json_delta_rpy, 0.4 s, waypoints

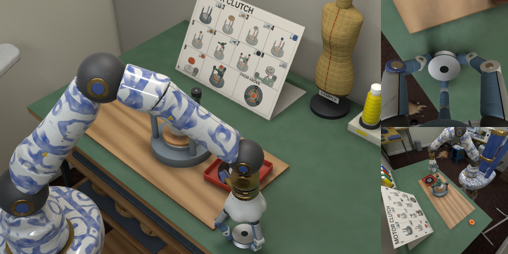R 397 -341 818, 0 0 -100, 70 -72 0, 51, tips 0 -34 146, 29 17 146, -29 16 146. Base. Camera -227 -881 1872, 50 56 -66, 71 -70 -5

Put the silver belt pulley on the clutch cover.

{"arm": {"position": {"x": 0.0, "y": 1.4, "z": 34.6}, "grip": 0.26, "thumb": {"thumb_x": 0.0, "thumb_y": 12.1, "thumb_z": -3.5}, "index": {"index_x": -15.2, "index_y": -8.6, "index_z": -5.4}, "middle": {"middle_x": 15.7, "middle_y": -8.6, "middle_z": -5.7}}, "base": {"forward": 0.1, "left": 0.0, "turn_left": 0.0}}
